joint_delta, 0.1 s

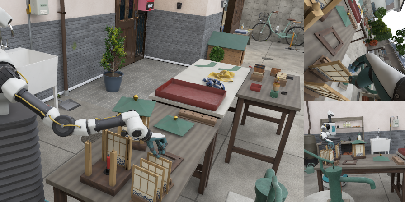R joints 42 41 55 48 -57 -60, 593 -608 967, 26 -38 -89, 90 43 8, 21, tips 15 29 124, 24 65 125, 6 65 125, -10 40 66, -21 39 60. Torso joints 392. Base. Camera -142 -1511 1758, 54 74 -40, 83 -56 8

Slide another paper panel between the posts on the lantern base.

R504491474501518482495t500503500i500496500m500496500r500500499l500500500 B500500500
